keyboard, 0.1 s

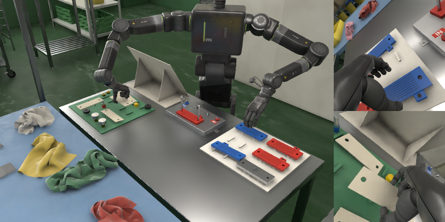R -276 894 1574, 0 100 0, 75 0 66, 33, tips 15 14 115, 15 79 116, 6 45 63, -10 42 56, -22 41 51. L 410 884 1329, 0 100 0, 75 0 66, 71, tips 15 -4 125, 21 -90 126, 4 -90 125, -13 -90 122, -27 -88 109. Base. Camera 968, -1 52 85, 100 2 0

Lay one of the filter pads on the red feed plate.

R> x15
